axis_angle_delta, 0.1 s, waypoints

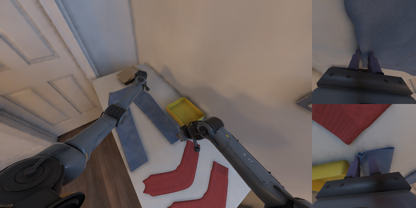R 517 97 18, 10 33 -94, -96 29 0, 26. L 654 611 19, 12 39 -91, -96 30 1, 26. Base. Head 40 52. Camera 217 49 676, 47 40 -79, 64 -77 0

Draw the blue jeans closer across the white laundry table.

right position: -0.2 -0.1 -0.2; rotation: -0.54 -0.46 -0.71 0.7; gripper: 1.8
left position: -0.2 0.1 -0.3; rotation: -0.39 -0.82 -0.42 0.3; gripper: 1.8
base: 0.0 0.0 0.0
head: -1.0 0.1
